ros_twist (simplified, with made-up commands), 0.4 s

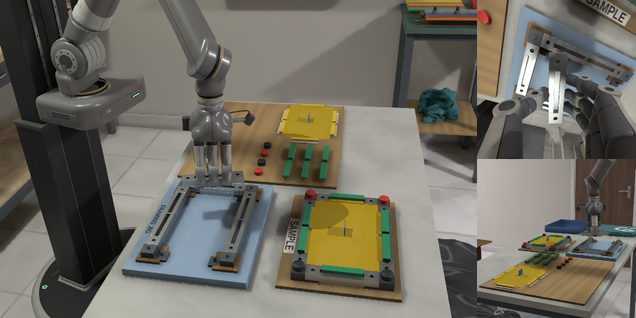R 574 -139 128, -2 -6 -100, 57 -82 4, 24, tips 0 -24 175, 30 23 178, 0 23 178, -30 24 178. Camera 1164 -1023 782, -43 75 -50, 88 48 -5

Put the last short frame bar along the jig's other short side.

twist: {linear: {x: 0.060, y: -0.270, z: -0.033}, angular: {x: -0.02, y: 0.01, z: -0.54}}
gripper: {position: 0.009}
thumb: {thumb_x: 0.000, thumb_y: 0.000, thumb_z: 0.000}
index: {index_x: 0.000, index_y: 0.000, index_z: 0.000}
middle: {middle_x: 0.000, middle_y: 0.000, middle_z: 0.000}
ring: {ring_x: 0.000, ring_y: 0.000, ring_z: 0.000}
